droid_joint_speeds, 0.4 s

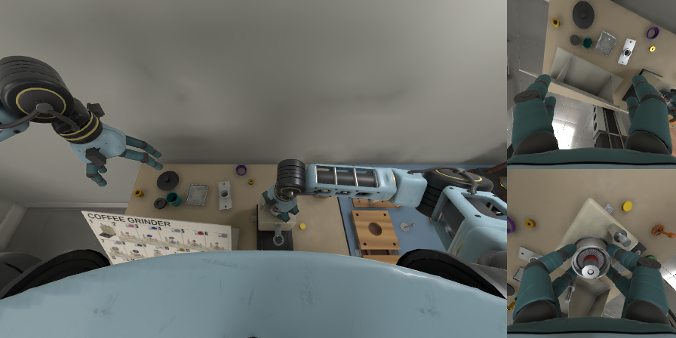R joints 48 38 -88 121 -131 85 46, 300 -82 916, 0 1 -100, -79 -61 -1, 38, tips 19 -27 130, 19 27 130, -19 27 130, -19 -27 131. L joints 120 87 -117 137 -87 91 -21, 333 299 1127, 0 0 -100, 34 -94 0, 112, tips 19 64 132, 19 -64 131, -19 -64 131, -19 64 131. Torso joints 843. Base. Head 0 62. Camera 117 1 1524, 47 0 -88, 0 -100 0

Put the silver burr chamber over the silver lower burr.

[0.00, 0.00, 0.00, 0.00, 0.00, 0.00, 0.00, 0.61, 0.002, -0.032, 0.007, 0.000, 0.051, 0.012, 0.000, 0.048, 0.012, 0.000, -0.050, 0.012, -0.11, 0.07, -0.08, -0.06, -0.15, -0.10, 0.16, 0.23, 0.000, -0.041, -0.001, 0.000, 0.038, -0.001, 0.000, 0.042, -0.001, 0.000, -0.042, -0.001, 0.000, 0.000, 0.000, 0.000, 0.00, 0.00]
